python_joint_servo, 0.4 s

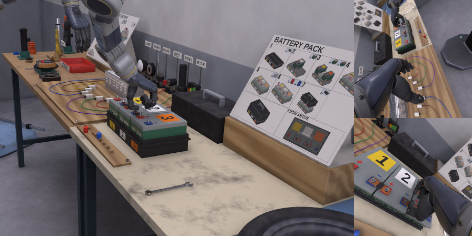R joints 47 81 -128 99 25 -45 93, 494 -199 113, 0 0 -100, 100 -1 0, 9, tips 17 30 106, 17 64 108, 6 43 74, -9 40 65, -21 39 59. L joints 68 67 -79 99 85 -88 -47, 420 270 251, -7 25 -97, -25 93 26, 85, tips 15 3 124, 21 -97 125, 4 -97 125, -12 -98 122, -27 -94 107. Torso joints 685. Base. Camera -91 -1344 534, 50 80 -32, 86 -51 6
right.servo_j([0.818, 1.416, -2.240, 1.721, 0.433, -0.792, 1.626])
right.gripper.move(0.009)
right.move_thumb(0.017, 0.030, 0.106)
right.move_index(0.017, 0.064, 0.108)
right.move_middle(0.006, 0.043, 0.074)
right.move_ring(-0.009, 0.040, 0.065)
right.move_little(-0.021, 0.039, 0.059)
left.servo_j([1.187, 1.176, -1.385, 1.727, 1.483, -1.541, -0.823])
left.gripper.move(0.085)
left.move_thumb(0.015, 0.003, 0.124)
left.move_index(0.021, -0.097, 0.125)
left.move_middle(0.004, -0.097, 0.125)
left.move_ring(-0.012, -0.098, 0.122)
left.move_little(-0.027, -0.094, 0.107)
torso.move(0.685)
base.move(0.000, 0.000, 0.000)

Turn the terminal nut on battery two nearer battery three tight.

right.servo_j([0.819, 1.391, -2.246, 1.700, 0.411, -0.784, 1.626])
right.move_ring(-0.009, 0.040, 0.066)
right.move_little(-0.021, 0.039, 0.060)
left.servo_j([1.188, 1.176, -1.385, 1.728, 1.483, -1.541, -0.824])
left.move_little(-0.028, -0.097, 0.106)
